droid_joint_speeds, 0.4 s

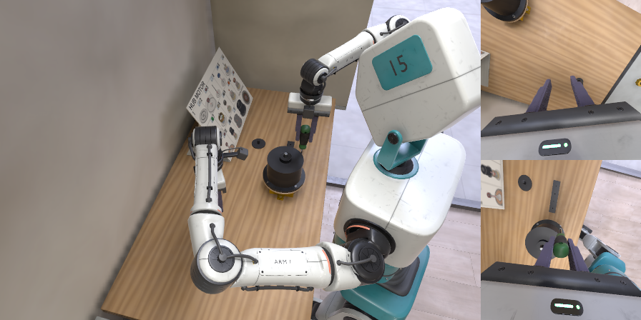R joints 133 39 -112 116 -58 83 134, 367 -151 231, 1 0 -100, -92 -40 -1, 32. L joints 115 44 -99 97 109 -97 103, 459 220 226, 0 0 -100, -77 64 0, 50. Torso joints 373. Base. Camera 54 625 1052, 40 -52 -75, -82 -57 -4

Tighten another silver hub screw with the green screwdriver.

[0.08, 0.04, 0.10, 0.03, 0.11, 0.12, -0.09, 1.00, 0.00, 0.00, 0.00, 0.00, 0.00, 0.00, 0.00, 0.61, 0.000, 0.000, 0.000, 0.000]
